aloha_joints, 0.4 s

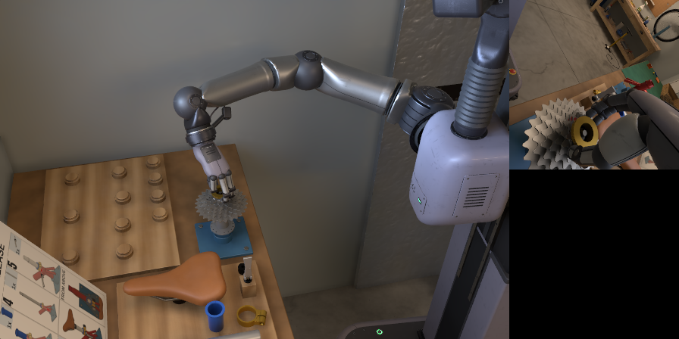R joints 103 32 79 62 -42 -88 -84, 536 -82 160, 0 0 -100, -40 92 0, 40, tips 13 13 105, 20 66 105, 5 65 105, -8 34 53. Torso joints 700. Base. Camera 563 873 1044, -8 -75 -65, -99 11 -1
[1.797, 0.560, 1.379, 1.089, -0.730, -1.529, -1.472, 0.50, 0.013, 0.013, 0.105, 0.020, 0.066, 0.105, 0.005, 0.065, 0.105, -0.008, 0.034, 0.053, 0.700, 0.000, 0.000, 0.000]

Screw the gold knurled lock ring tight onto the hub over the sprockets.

[1.790, 0.507, 1.377, 1.013, -0.727, -1.617, -1.584, 0.26, 0.013, 0.022, 0.103, 0.019, 0.061, 0.105, 0.005, 0.061, 0.104, -0.008, 0.034, 0.054, 0.700, 0.000, 0.000, 0.000]
